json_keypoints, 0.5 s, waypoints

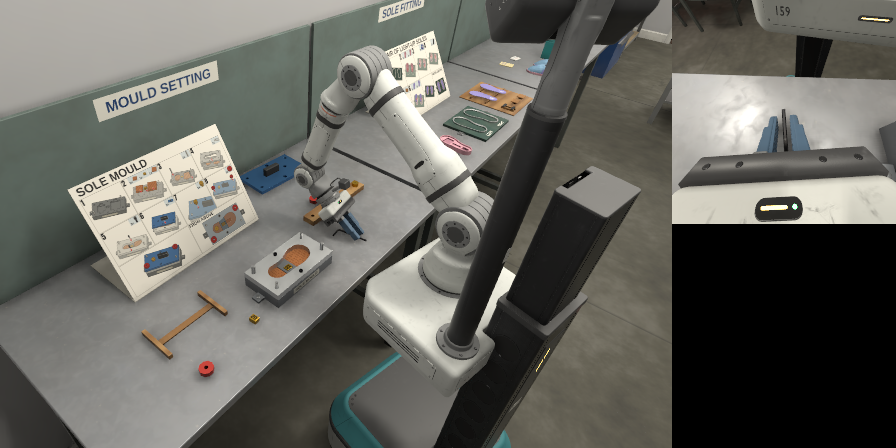R 371 22 15, -71 -27 -65, -36 93 1, 16. Base. Camera -323 750 885, 56 -52 -64, -64 -77 6
{"arm": {"points": [455.8, 54.2, 94.0, 377.5, 5.0, 15.3, 364.4, 39.0, 15.5]}, "base": [0.0, 0.0, 0.000]}

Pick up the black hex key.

{"arm": {"points": [454.8, 54.4, 92.0, 373.8, 12.7, 13.2, 366.4, 32.1, 13.3]}, "base": [0.1, 0.0, 0.000]}
